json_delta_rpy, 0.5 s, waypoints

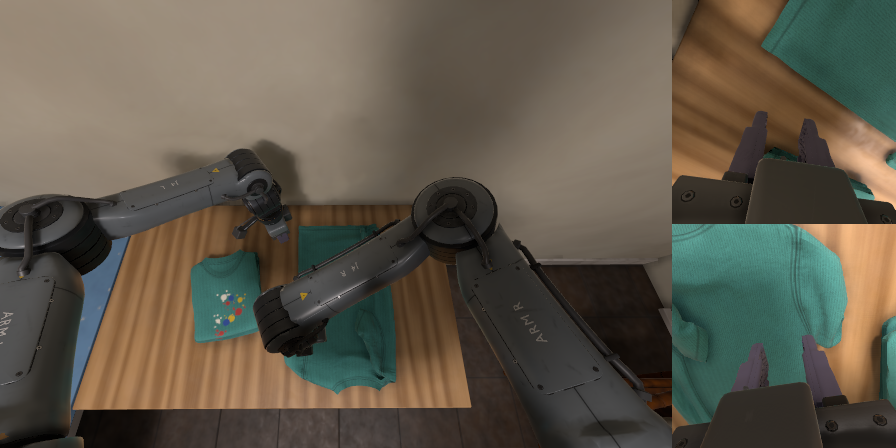R 236 68 107, 0 -2 -100, -11 99 -2, 36. L 510 162 103, 0 -2 -100, -89 -46 1, 33. Base. Head 0 66. Camera 220 0 814, 41 0 -91, 0 -100 0

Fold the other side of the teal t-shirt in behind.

{"right": {"position": {"x": -20.3, "y": 37.3, "z": -20.4}, "rotation": {"roll": -1.7, "pitch": 0.1, "yaw": 2.0}}, "left": {"position": {"x": 25.5, "y": -25.7, "z": -24.1}, "rotation": {"roll": -1.3, "pitch": 0.2, "yaw": 32.8}}}
